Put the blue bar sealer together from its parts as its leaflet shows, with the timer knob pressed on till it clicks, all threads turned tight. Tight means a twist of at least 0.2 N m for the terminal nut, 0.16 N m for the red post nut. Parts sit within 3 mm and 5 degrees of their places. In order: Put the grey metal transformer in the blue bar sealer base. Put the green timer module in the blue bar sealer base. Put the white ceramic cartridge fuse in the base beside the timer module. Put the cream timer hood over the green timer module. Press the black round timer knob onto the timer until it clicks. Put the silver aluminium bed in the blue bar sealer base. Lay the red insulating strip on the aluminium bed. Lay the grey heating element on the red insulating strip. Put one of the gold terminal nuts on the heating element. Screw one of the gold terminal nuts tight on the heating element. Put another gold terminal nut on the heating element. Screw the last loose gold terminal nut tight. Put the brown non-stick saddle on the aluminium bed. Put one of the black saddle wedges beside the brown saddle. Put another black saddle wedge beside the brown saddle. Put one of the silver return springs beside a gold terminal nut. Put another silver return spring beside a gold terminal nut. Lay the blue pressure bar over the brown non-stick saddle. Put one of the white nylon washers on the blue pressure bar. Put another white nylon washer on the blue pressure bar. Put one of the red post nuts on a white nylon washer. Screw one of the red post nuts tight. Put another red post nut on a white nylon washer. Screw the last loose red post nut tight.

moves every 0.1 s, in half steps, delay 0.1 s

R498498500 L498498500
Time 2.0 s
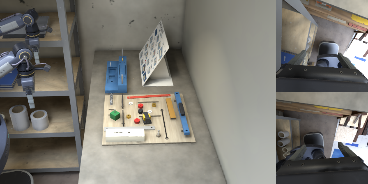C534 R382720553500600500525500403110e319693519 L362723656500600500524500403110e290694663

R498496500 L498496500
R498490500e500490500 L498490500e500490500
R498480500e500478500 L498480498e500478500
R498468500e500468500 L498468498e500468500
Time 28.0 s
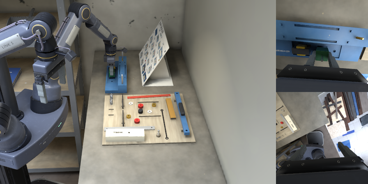C534 R428660480500600500468500405110e357634486 L459775702500600500503500400039e424659661

L498508500
L498508498
L498508498
L498508498
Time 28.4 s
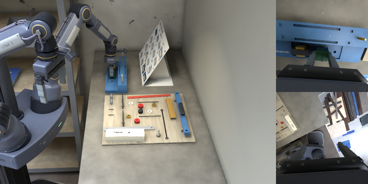C534 R428660480500600500468500405110e357634486 L459777702500600500503500400039e425660662

L498508500
L498508500
L498508498
L498506498
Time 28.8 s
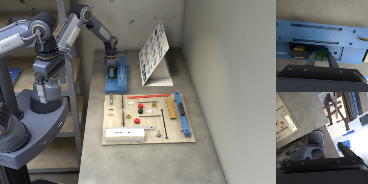C534 R428660480500600500468500405110e357634486 L459779702500600500503500400039e426662662

L498504498
hold
L498500498498500498500
hold
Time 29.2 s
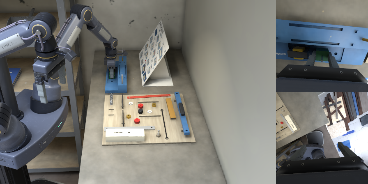C534 R428660480500600500468500405110e357634486 L459780702500600500503500400039e426662663

hold
hold
L498498498
L498498498500500500510
L498498498500500500508
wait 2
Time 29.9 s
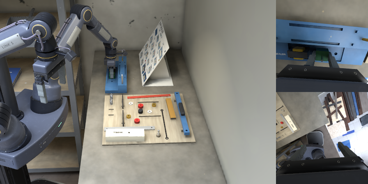C534 R428660480500600500468500405110e357634486 L459780702500600500503500400039e426662663

hold
hold
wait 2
L498472498
L498442494
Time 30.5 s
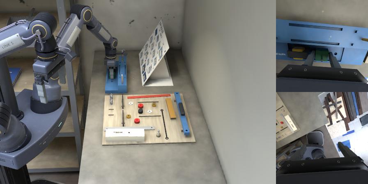C534 R428660480500600500468500405110e357634486 L459780702500600499503499400047e426662663

L500422472
L502418446
L508438413
L512462387
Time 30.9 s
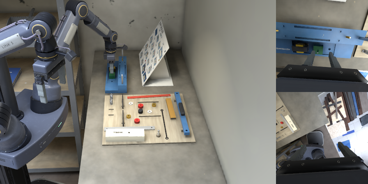C534 R428660480500600500468500405110e357634486 L460766696500600500503500400047e421653656

L519486372
L524496370500502500475
L532500367
L541500373e514496477
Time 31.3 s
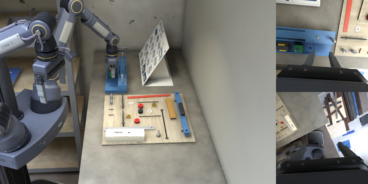C534 R428660480500600500468500405110e357634486 L465762671500600500502500400047e418645646

L551502374
L557500377
L563500377
L565500379
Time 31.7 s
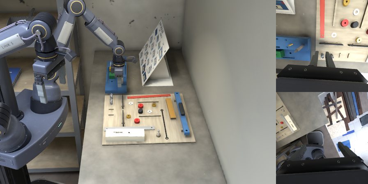C534 R428660480500600500468500405110e357634486 L476762644500600500502500400022e424645640

L567500381500502500500
L568500383
L569500381
L568500383
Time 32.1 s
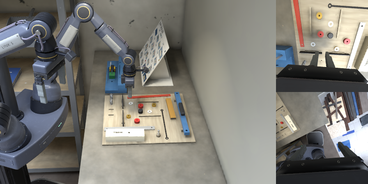C534 R428660480500600500468500405110e357634486 L491763619500600501501501400022e436649631

L570500383
L570500383
L570500383498502500500
L570500385
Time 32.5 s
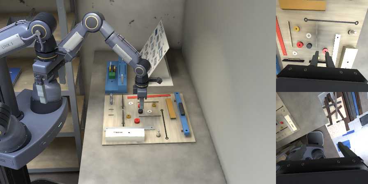C534 R428660480500600500468500405110e357634486 L506763594500600501501501400022e449656618

L570502387
L563504399500500498500
L543516429
L523526460
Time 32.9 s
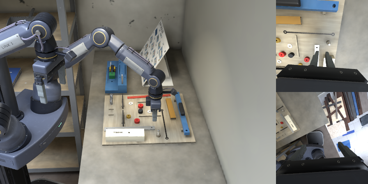C534 R428660480500600500468500405110e357634486 L521764571499600500500500400022e459669602

L509520485
hold
L498498502
hold
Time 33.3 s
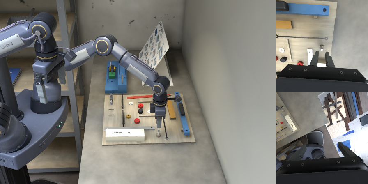C534 R428660480500600500468500405110e357634486 L525767565500600500500500400022e462675598

hold
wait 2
L498500504
hold
hold
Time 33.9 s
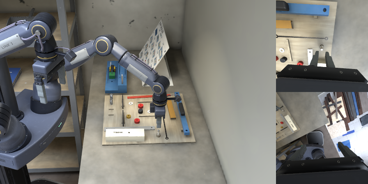C534 R428660480500600500468500405110e357634486 L524767566500600500500500400022e462674598

hold
L500518500
L500538498
L500544500
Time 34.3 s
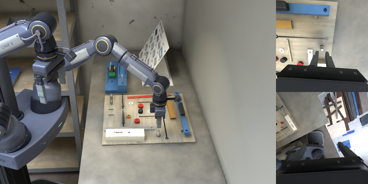C534 R428660480500600500468500405110e357634486 L525769566500600500500500400022e462675598

L500536500
L498532502
L496528502
L498518502
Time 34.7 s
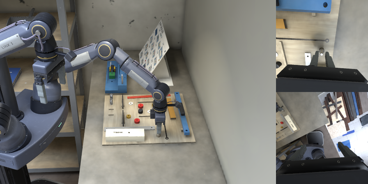C534 R428660480500600500468500405110e357634486 L525777565500600500500500400022e464680597

hold
hold
L498498500500500500485
hold
hold
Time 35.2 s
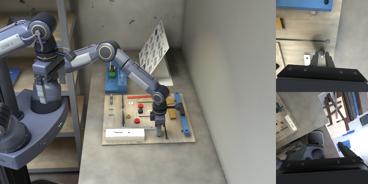C534 R428660480500600500468500405110e357634486 L525780566500600500500500400022e465681597

hold
hold
hold
L498498500500500500496
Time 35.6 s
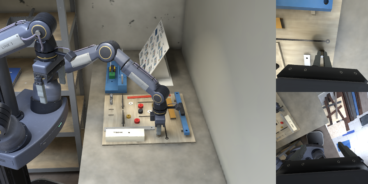C534 R428660480500600500468500405110e357634486 L525780566500600500500500400009e465681597

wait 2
L496472502
L491446511
L469446546
L444466584e469430570
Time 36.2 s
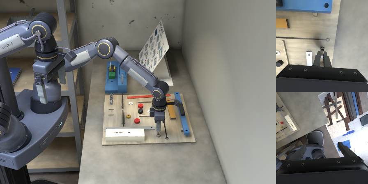C534 R428660480500600500468500405110e357634486 L524773567500600500500500400009e463678598

L430484607
L424490616500502500500
L422494618
L422494614
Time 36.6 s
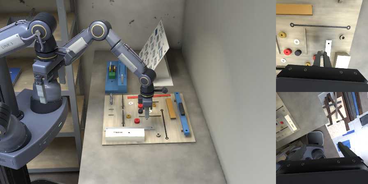C534 R428660480500600500468500405110e357634486 L509770590501600500499500400009e455663613

L422496616
L422494614500502502500
L424494616
L424494616
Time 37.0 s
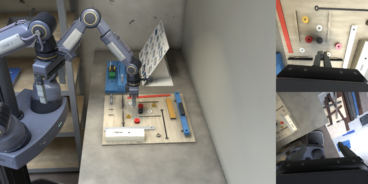C534 R428660480500600500468500405110e357634486 L492769614500600500498500400009e443653628

L426494614500502500500
L426494618
L429494620
L433494619
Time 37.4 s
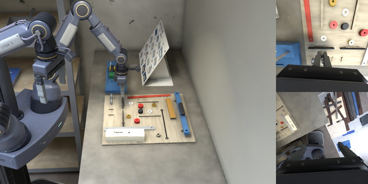C534 R428660480500600500468500405110e357634486 L477768638500600499497499400009e430647639

L437494623
L445494622502502500500
L455494626
L467496627
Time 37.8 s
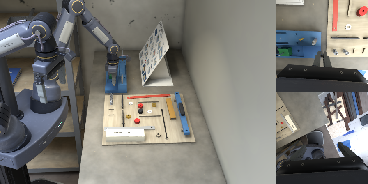C534 R428660480500600500468500405110e357634486 L464767665500600500497500400009e420646646

L481508620500502500500
L490522603
L495534563
L498536524
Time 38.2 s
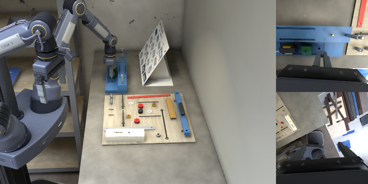C534 R428660480500600500468500405110e357634486 L460770688500600499496499400009e420651655

L498522504502500500500
hold
L498498498
hold
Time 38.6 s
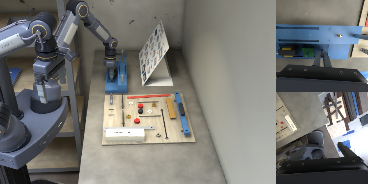C534 R428660480500600500468500405110e357634486 L460775690500600500496500400009e422655658

hold
hold
L498498498
L498498496
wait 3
L498500500
L498504500
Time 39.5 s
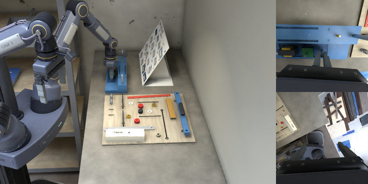C534 R428660480500600500468500405110e357634486 L460775689500600500496500400009e422655658

L498508500
L498508500
L496508498
L496508498
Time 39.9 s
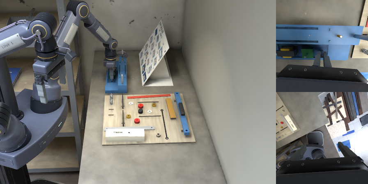C534 R428660480500600500468500405110e357634486 L460776689500600500496500400009e423656658

L496508498
L498508500
L498508500
L498508500
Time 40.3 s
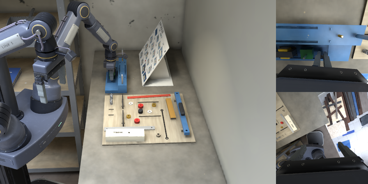C534 R428660480500600500468500405110e357634486 L460778689500600500496500400009e424657659

L498506500
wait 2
L498498498500500500510
L498498498500500500508
hold
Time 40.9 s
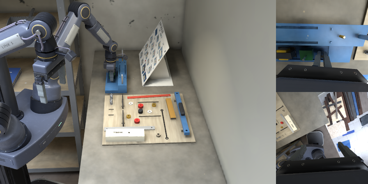C534 R428660480500600500468500405110e357634486 L460780689500600500496500400009e425658660

hold
hold
hold
hold
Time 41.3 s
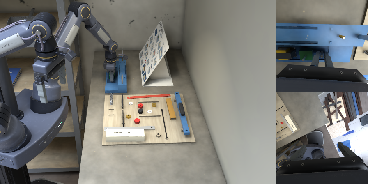C534 R428660480500600500468500405110e357634486 L460780689500600500496500400017e425658659

hold
L498472498
L499446490
L501438456
L502446416
